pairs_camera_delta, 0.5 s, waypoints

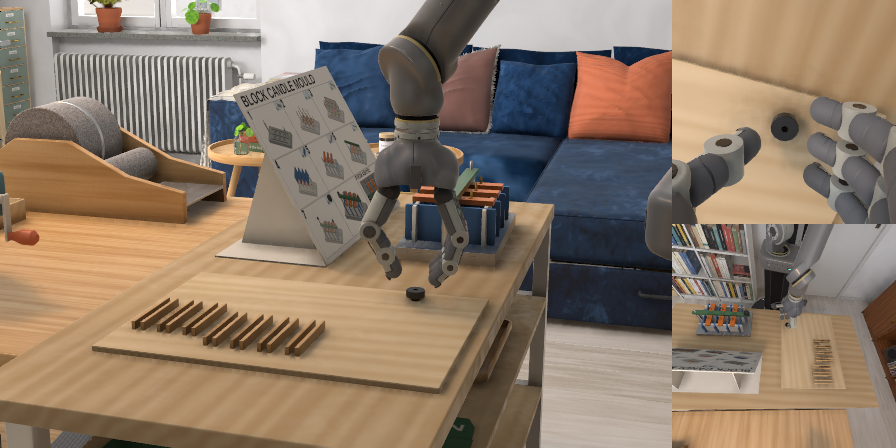R 109 55 1447, 1 97 25, 100 2 -9, 36, tips 0 -31 176, 30 28 178, 0 29 178, -30 29 178. Camera 1264, -1 -97 -26

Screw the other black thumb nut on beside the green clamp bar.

position x=+0 y=+28 z=+7 rotation rx=-0.1 ry=-0.5 rz=+0.0 grip=+1 thumb thumb_x=+0 thumb_y=-1 thumb_z=+0 index index_x=+0 index_y=+0 index_z=+0 middle middle_x=+0 middle_y=+1 middle_z=+0 ring ring_x=+0 ring_y=+0 ring_z=+0
